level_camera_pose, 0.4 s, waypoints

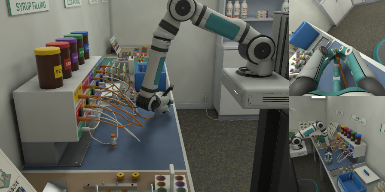R 101 519 1372, 41 37 84, -16 93 -33, 8, tips 0 -10 145, 11 -4 146, 9 10 146, -8 10 146, -11 -4 146. Base. Camera 1375, -1 33 94, 100 2 0
R525630593541537584484593467008t500500500i500500500m500500500r500500500l500500500 B500500500

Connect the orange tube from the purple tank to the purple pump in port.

R525626593541537584484593467020t500522484i468511472m478473472r520473474l532511472
